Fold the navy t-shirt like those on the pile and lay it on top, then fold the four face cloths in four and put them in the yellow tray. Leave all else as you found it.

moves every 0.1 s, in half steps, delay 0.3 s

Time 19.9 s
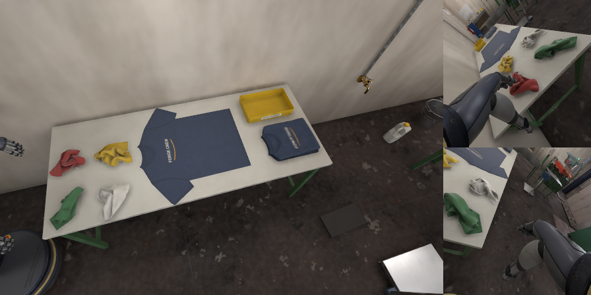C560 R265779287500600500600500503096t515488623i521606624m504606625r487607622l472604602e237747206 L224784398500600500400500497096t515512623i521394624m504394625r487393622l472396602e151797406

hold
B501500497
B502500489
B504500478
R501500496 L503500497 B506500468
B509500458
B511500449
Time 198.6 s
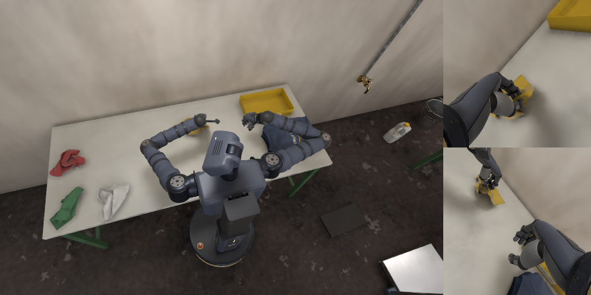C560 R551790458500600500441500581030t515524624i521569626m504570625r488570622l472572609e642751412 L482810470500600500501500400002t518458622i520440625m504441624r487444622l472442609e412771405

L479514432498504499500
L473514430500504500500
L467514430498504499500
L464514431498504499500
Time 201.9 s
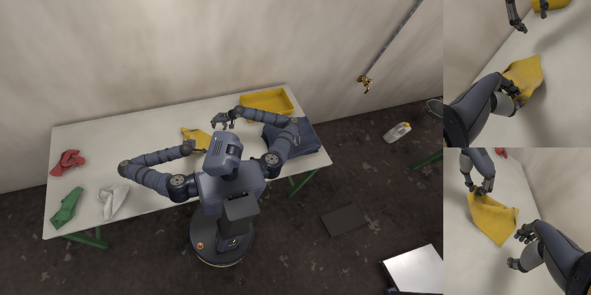C560 R506809467497600500403497523048t515515624i521578626m504579625r488579622l472581610e609764444 L467818428499600499494499400002t518458622i520440625m504441624r487444622l472442609e389774376

R460556500501488503500
R467552498499490502500
R475540499500492500500
R482530497502494501500
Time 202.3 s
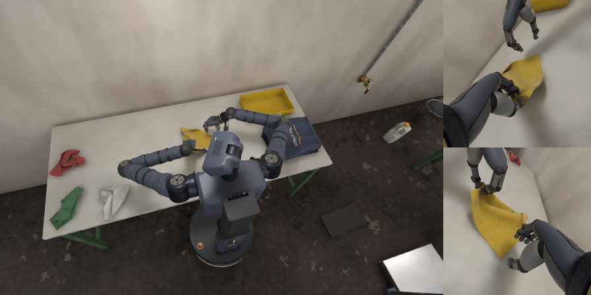C560 R495819467496600500400496508049t515515624i521579626m504579625r488580622l473582610e598770448 L467818428499600499494499400002t518458622i520440625m504441624r487444622l472442609e389774375

R490516498
hold
hold
hold
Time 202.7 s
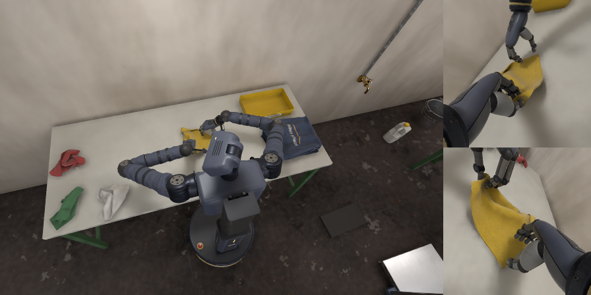C560 R489829467496600500400496502049t515515624i521579626m504579625r488580622l473582610e592775448 L467819428499600499494499400002t518458622i520440625m504441624r487444622l472442609e389774375

R501506498
R501514498
R502516501
R502516501
R500516500
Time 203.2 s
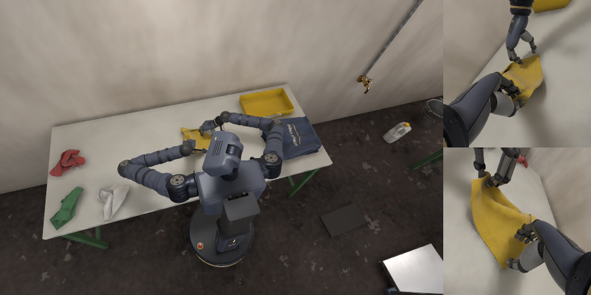C560 R489830467495600500400495502049t515515624i521579626m504579625r488580622l473582610e591776448 L467819428499600499494499400002t518458622i520440625m504441624r487444622l472442609e389774375

R500516500
hold
hold
hold
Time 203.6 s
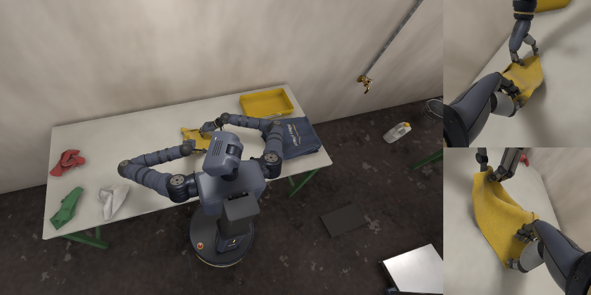C560 R489834467496600500400496502049t515515624i521579626m504579625r488580622l473582610e591778448 L467819428499600499494499400002t518458622i520440625m504441624r487444622l472442609e389774375

R501502498
R501504498
R500508500
R499508502
R500508500t500499500
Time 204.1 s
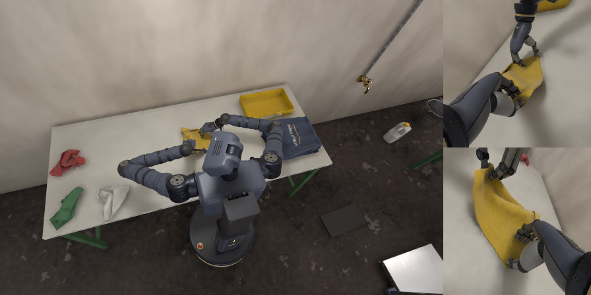C560 R489835467495600500400495502049t515515624i521579626m504579625r488580622l473582610e591779447 L467819428499600499494499400002t518458622i520440625m504441624r487444622l472442609e389774375

R500508500
hold
hold
hold
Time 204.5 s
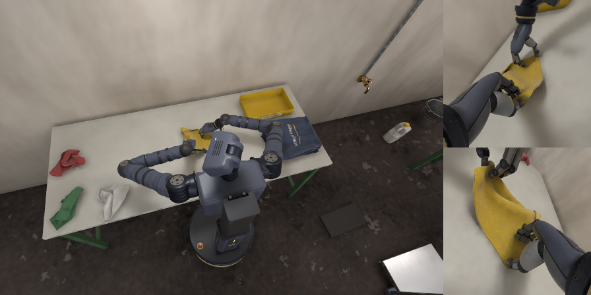C560 R489836467496600500400496502050t515514624i521579626m504579625r488580622l473582610e591779447 L467818428499600499494499400002t518458622i520440625m504441624r487444622l472442609e389774375

hold
Rt500503500i500498500m500499500r500494500l500494500
R503506499t501510499i500495499m500498499
Rt501517498i500491499m500496499
Rt502518497i500491498m500495499r500497500l500497500
R500506500t501514498i500492499m500494500r500497500l500497500
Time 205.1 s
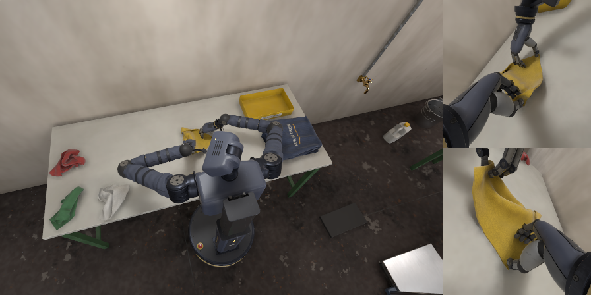C560 R489836467496600500400496502050t515514624i521579626m504579625r488579622l473581610e591779447 L467818428499600499494499400002t518458622i520440625m504441624r487444622l472442609e389774375

Ri500494499m500494500r500495500l500495500
R500504500t500501500i500497500r500495500l500495500
Rt499497501r500495500l500495500
R502506501t499495502i500500501m500499501r500496500l500496500
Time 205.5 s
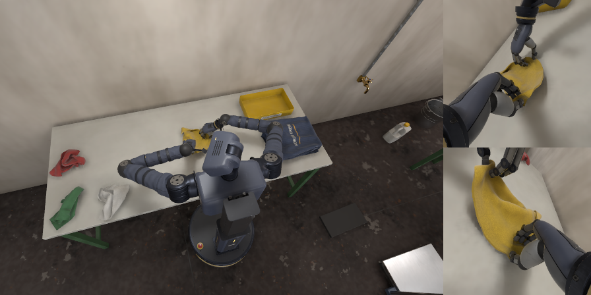C560 R489837467496600500400496502025t516532622i521569624m504574624r488573622l472575610e591779447 L467819428499600499494499400002t518458622i520440625m504441624r487444622l472442609e389774375

Rt499494502i500501501r500497500
R502508501r500498500l500498500
Ri500501501m500499501r500498500l500498500
Rt499495501m500499500r500499500
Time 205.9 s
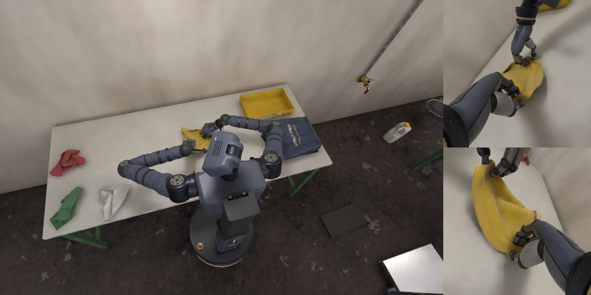C560 R489837467495600500400495502020t516533622i521566624m504570624r488566622l472568610e591780447 L467818428499600499494499400002t518458622i520440625m504441624r487444622l472442609e389774375

Rt499493501i500502500m500501500r500502500l500502500
Rt499492502i500504500m500502500r500506500l500506500
Rt500492502i500505501r500507500l500507500
Rt500491502m500502501
R504508500498498499500t500490502i500503501m500502501
Rt500498501i500499500m500500501r500494500l500494500
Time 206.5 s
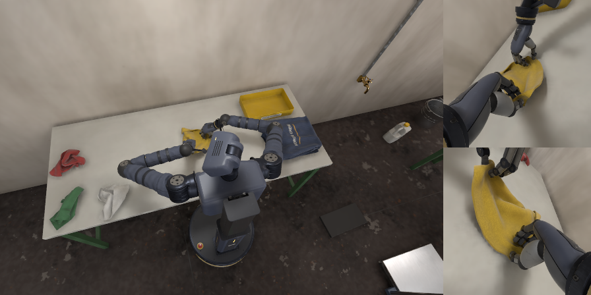C560 R489836467495600501400495502024t515530623i521568625m504570625r488568622l472570610e591780447 L467818428499600499494499400002t518458622i520440625m504441624r487444622l472442609e389774375

Rt500505500i500496499m500498500
R502510501t501510498i500493498m500497499
Rt501510498m500497499
Rt501512497i500493499m500496499r500498500l500498500
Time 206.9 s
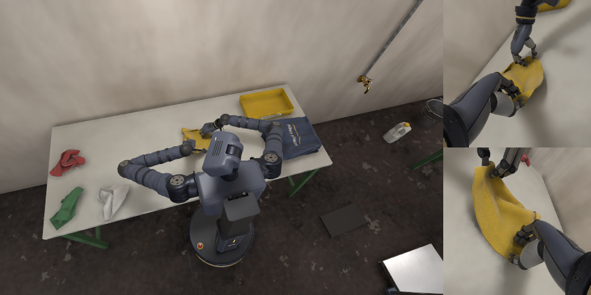C560 R489836467495600500400495501029t515527624i521570626m504571626r488568622l472570610e591779447 L467818428499600499494499400002t518458622i520440625m504441624r487444622l472442609e389774375

Rt501509497i500494499
R503508499t500507498m500497499r500498500
Rt500503500m500497500r500498500l500498500
R504508500t500498501i500499500m500499500r500498500l500498500
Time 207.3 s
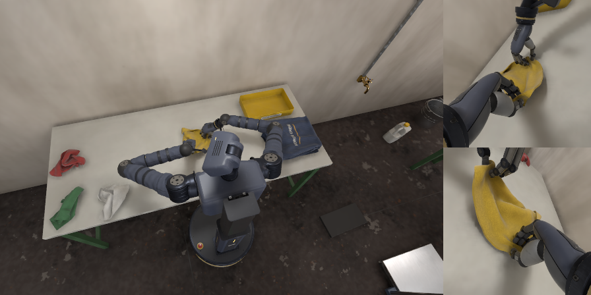C560 R489837467495600500400495501011t516539621i521563624m504566624r488564622l472566610e591780447 L467819428499600499494499400002t518458622i520440625m504441624r487444622l472442609e389774375

R502510501t499495502i500500501m500500501r500498500l501498500
Rt499494502m500500501r500498500l501498500
Rt499494502i500501501m500501501
R504512500t500499501i500499500m500500501l500498500
Rt500502500i500498500m500499500r500499500
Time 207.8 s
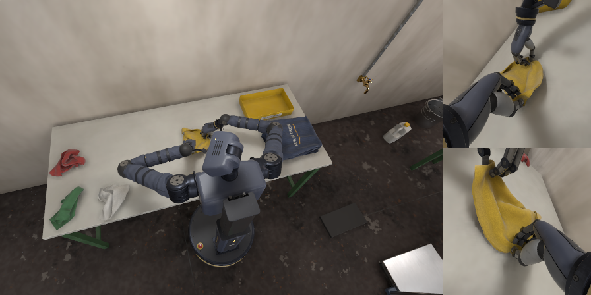C560 R488837467495600500400495501006t516541621i521560624m504563624r488561622l472563610e591780447 L467818428499600499494499400002t518458622i520440625m504441624r487444622l472442609e389774375

Rt501507498i500496499m500498500
Rt501508497i500495498m500497499r500499500
R504510501t501508497i500494498m500497499r500498500l500499500
hold
Rm500498500
R503510499
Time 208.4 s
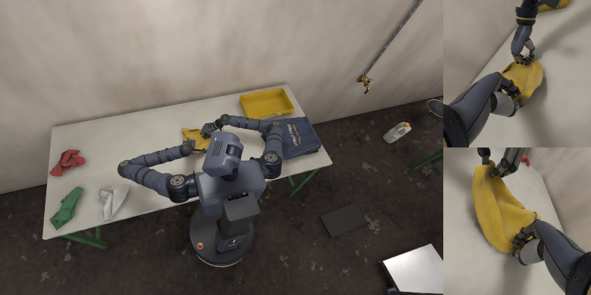C560 R489837467495600500400495501003t516542621i521559624m504562624r488559622l473561610e591780447 L467818428499600499494499400002t518458622i520440625m504441624r487444622l472442609e389774375

hold
Rm500498500l500499500
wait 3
Rt500508498
hold
hold
R504502500499502497500t500508497i499493498m500497499r500499500l500499500 L499498502500502500500
R506492502500504496500 L498494506500504500500
R505476504500506496500 L496490511501506498500
R507460505500508496500r500499500 L495484513503508499500
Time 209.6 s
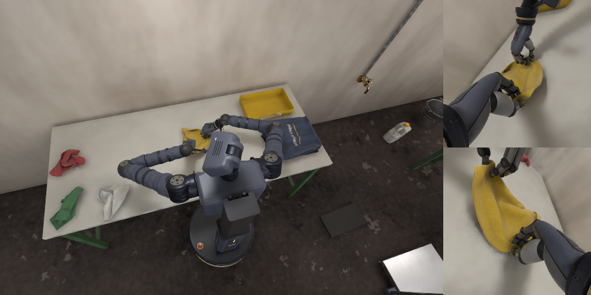C560 R489837467495600500400495501002t516543622i521560624m504561624r488558622l472559610e591780447 L467818428499600499493499400002t518458622i520440625m504441624r487444622l472442609e389774375

R508450507501514498500 L493478519503508499500
R507448509501516498500 L493476525500506500500
R508446514499518497500i500492498m500497499 L493474529498506499500
R509446516498518499500 L494470534500506500500
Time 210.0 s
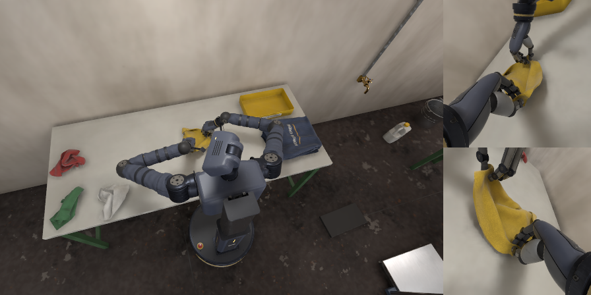C560 R490831468498600500400498507002t516543622i521559624m504560624r488556622l472558610e592777448 L466816431500600500488500401002t518458622i520440625m504441624r487444622l472442609e388772374

R510448519498518499500l500499500 L491466535500506500500
R508448518501518498500t501509497r500499500e506464507 L492464538500506500500
R508448518501518498500m500497499e504466506 L491462540502506501500
R509448521499518497500 L491462540500506500500
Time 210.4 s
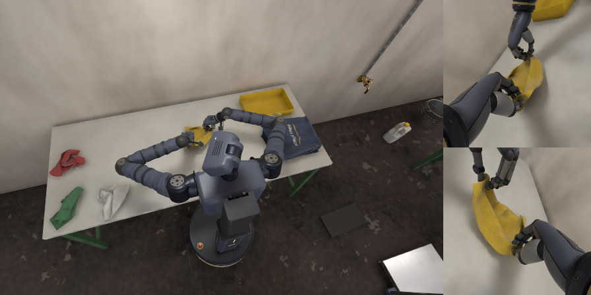C560 R492819471499600500402499520002t516542622i521559625m504560624r488556622l472558610e594772449 L464810438500600500484500401002t518458622i520440625m504441624r487444622l472442609e388768376

R509450521499518497500t501510496 L491462540500506500500
R510450519501518498500i499492497l500499500 L492462538500506500500
R509448516501516498500m501497499 L493462536503506499500e502476511
R507448515500516500500 L492460533503506499500
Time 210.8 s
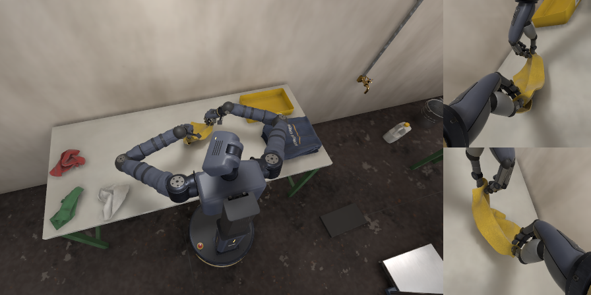C560 R494807475500600499406500534001t516543622i521559625m504559624r488555622l472557610e595765450 L462801446500600500480500402002t518458622i520440625m504441624r487444622l472442609e389764379

R508450514501514503500 L492460531502504501500
R508450514501514503500 L494460532503502499500
R508450514501512503500 L494458532504502500500
R508450514504512501500 L492458531504504500500
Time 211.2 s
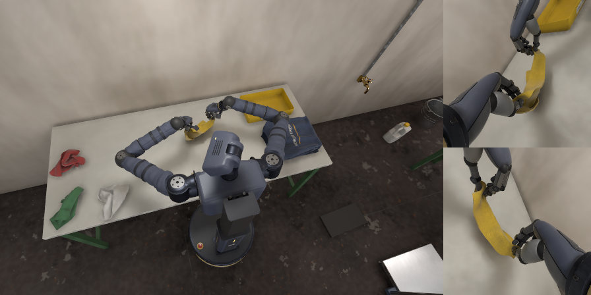C560 R496796479500600500411500546001t515543622i521559625m504559624r488555622l472556610e595759451 L460793454500600501475501403002t518458622i520440625m504441624r487444622l472442609e389759382

R508450514504512501500 L492456531504504500500
R508450512501512503500e502472501 L495456530503504499500
R508452512501514503500e504472501 L495454530503504499500
R508452512503514503500e503476499 L495454530504504500500
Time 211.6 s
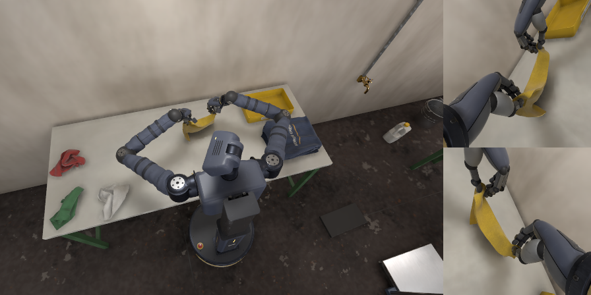C560 R498785482498600502416498554001t515543622i521559625m504559624r488555622l472556610e596755451 L459784461501600503473503404002t518458622i520440625m504441624r487444622l472442609e391756386

R507452511503512503500e500478500 L496452528504504500500e505488510
R507452511501512503500e498476499 L496452528504502500500e509480516
R505456510501512503500 L496456526503502499500e511478515
R505460508501510503500 L497460525503504499500
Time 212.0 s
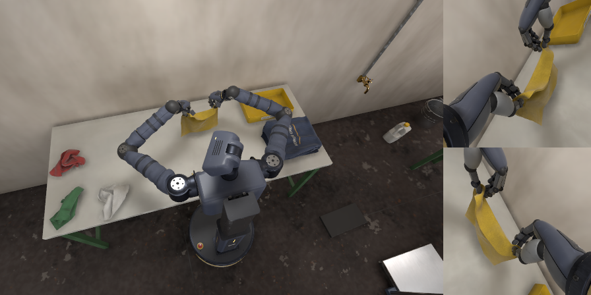C560 R499774485496600503422495562001t515543622i521559625m504559624r488555622l472556610e596749451 L458773468502600506470506405002t518458622i520440625m504441624r487444622l472442609e393752389

R506470507502506501500 L497468518
R503480503502504501500 L498478512
R501490503 L498488506503500499500
R500496500500502500500
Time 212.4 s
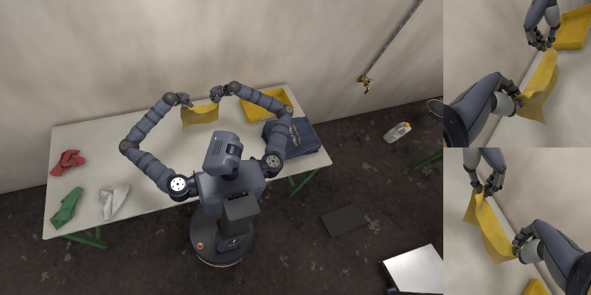C560 R500765487494600505427493568001t514543622i521559625m504559624r488555622l472556610e596744451 L457764474503600508468508406002t518458622i520440625m504441624r487444622l472442609e396747393

hold
hold
hold
hold
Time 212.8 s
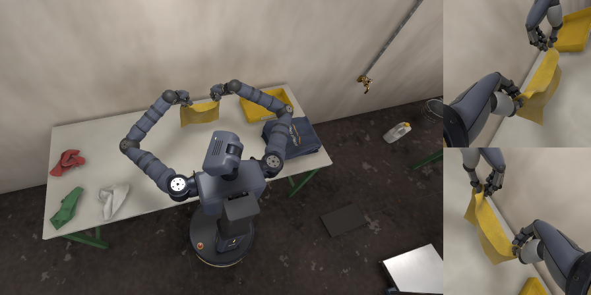C560 R501763488494600505429492570001t514543622i521559625m504559624r488555622l472556610e595743451 L457762475503600509468509406002t518458622i520440625m504441624r487444622l472442609e397746394

R500500500
L500498500
hold
hold
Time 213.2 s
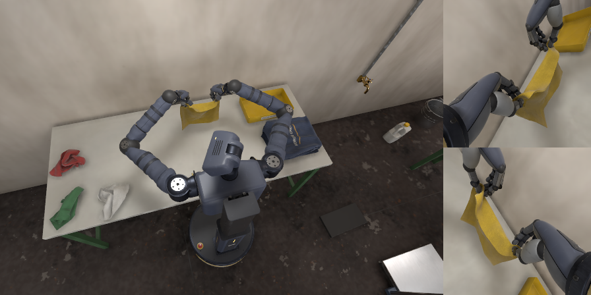C560 R501763488494600505429492570001t514543622i521559625m504559624r488555622l472556610e595743451 L457762475503600509468509406002t518458622i520440625m504441624r487444622l472442609e396747393

hold
hold
hold
hold
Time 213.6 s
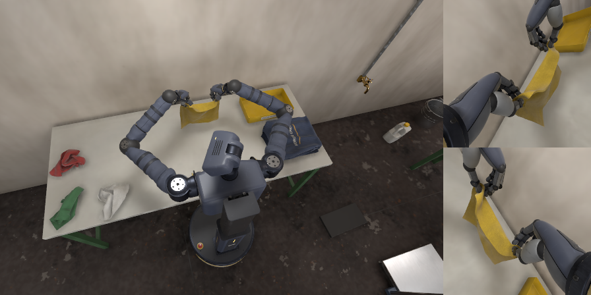C560 R501763488494600505429492570001t514543622i521559625m504559624r488555622l472556610e595743451 L457762475503600509468509406002t518458622i520440625m504441624r487444622l472442609e397746394

hold
hold
hold
hold
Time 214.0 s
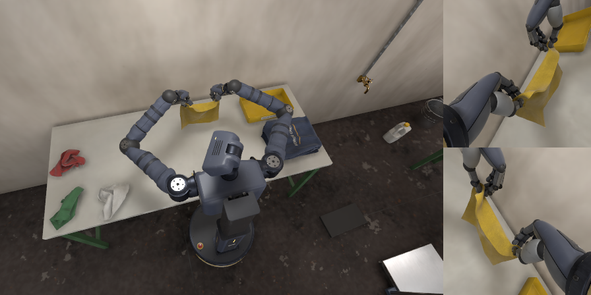C560 R501763488494600505429492570001t514543622i521559625m504559624r488555622l472556610e595743451 L457762475503600509468509406002t518458622i520440625m504441624r487444622l472442609e397746394

hold
hold
hold
hold
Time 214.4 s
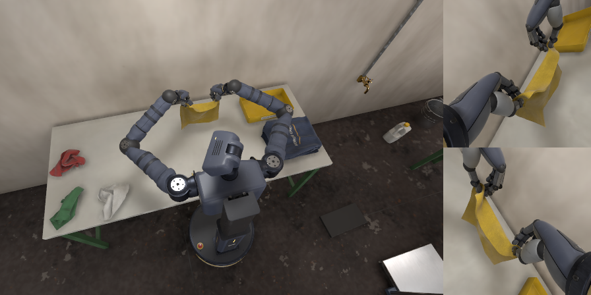C560 R501763488494600505429492570001t514543622i521559625m504559624r488555622l472556610e595743451 L457762475503600509468509406002t518458622i520440625m504441624r487444622l472442609e397746394

hold
hold
hold
hold
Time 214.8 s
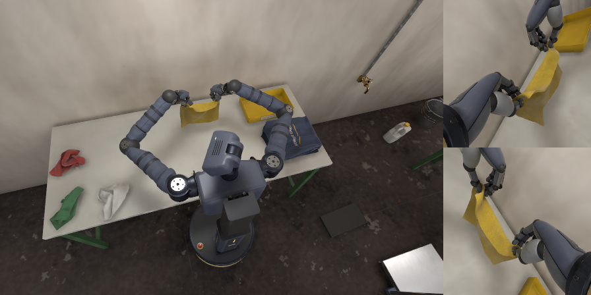C560 R501763488494600505429492570001t514543622i521559625m504559624r488555622l472556610e595743451 L457762475503600509468509406002t518458622i520440625m504441624r487444622l472442609e397746394

hold
hold
hold
hold
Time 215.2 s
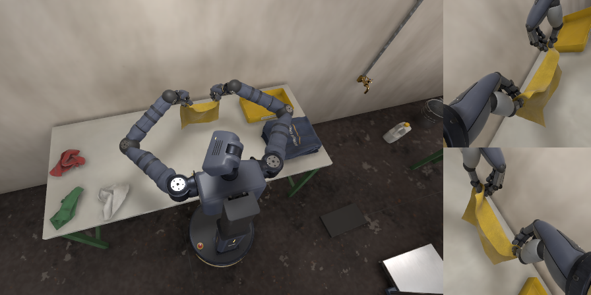C560 R501763488494600505429492570001t514543622i521559625m504559624r488555622l472556610e595743451 L457762475503600509468509406002t518458622i520440625m504441624r487444622l472442609e397746394

hold
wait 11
R504500489 L503500486
R507500475 L508502473
R511502459 L511502459
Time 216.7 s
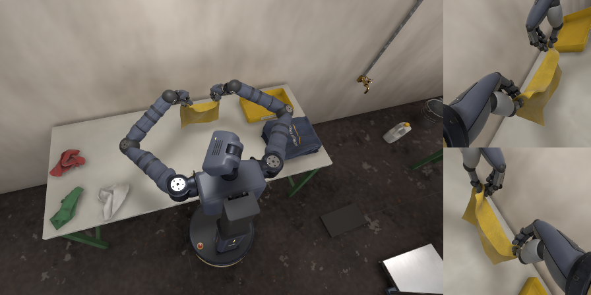C560 R501763488494600505429492570001t514543622i521559625m504559624r488555622l472556610e595743451 L457762475503600509468509406002t518458622i520440625m504441624r487444622l472442609e397746394

R515504450 L512504451
R518508447 L514508446497500501500
R516510446 L515514444
R515514448500498500500 L514518447
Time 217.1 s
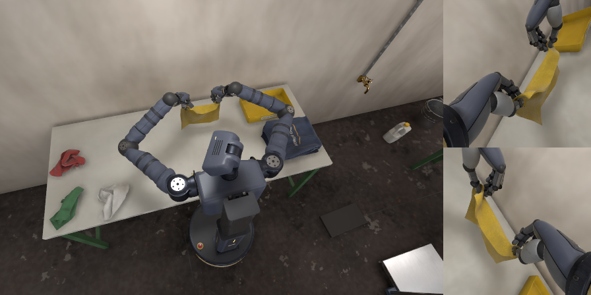C560 R502764483494600505428492569001t514543622i521559625m504559624r488555622l472556610e598743450 L458762470503600509468510406002t518458622i520440625m504441624r487444622l472442609e395747391

R513516454 L511520453e485504477
R511520459500500500500 L511520459e486504480
R511522466 L509522465e489506483
R509524471 L506526472e492508486
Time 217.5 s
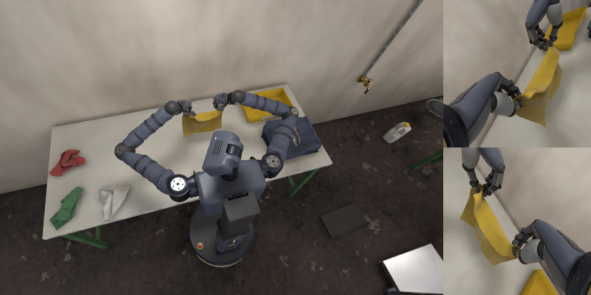C560 R506766471494600506428492569001t514543622i521559625m504559624r488555622l472556610e603745448 L461765458503600508468509406002t518458622i520440625m504441624r487444622l472442609e391748386

R507526477 L506530479
R504532484 L506534485497500501500
R502538488497498497500 L504540489496500500500
R501544496495500496500e504514500 L502544494493502502500
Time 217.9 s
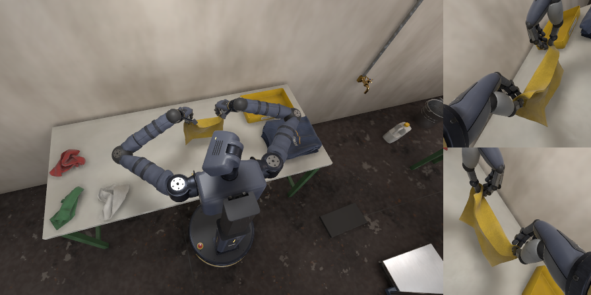C560 R508771463494600506428491569001t514543622i521559625m504559624r488555622l472556610e607747446 L463770450503600508468509406002t518458622i520440625m504441624r487444622l472442609e389749382

R499544504495500496500e502510501 L499544502493500502500
R494540517495500496500 L495538518495500502500
R490534532496500494500 L492534533495500502500
R489532541 L488532543495500502500
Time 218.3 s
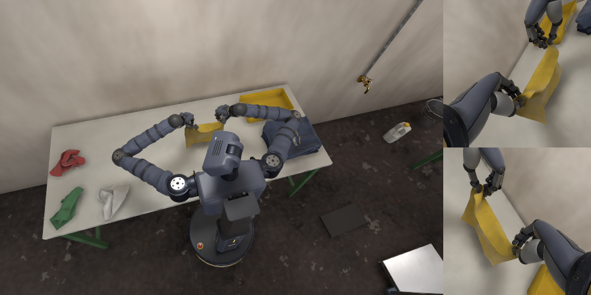C560 R509779461496600504428494569001t514543622i521559625m504559624r488555622l472556610e608750446 L464779448502600505467505406002t518458622i520440625m504441624r487444622l472442609e388753381

R488530543497500497500 L488532543495500502500
R490530539 L490530539
R489532534 L490530537
R489532534 L491532535e504510506
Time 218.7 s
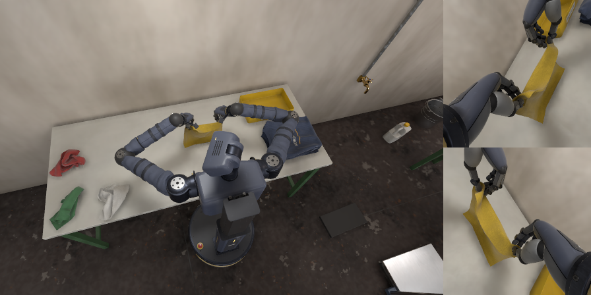C560 R507787467499600501428499569001t514543622i521558625m504559624r488555622l472556610e605753447 L462787454500600501468501405002t518458622i520440625m504441624r487444622l472442609e390757384

R491532535 L489532534
R491532535 L489532534
R491534535 L492534533
R491534535 L489534534
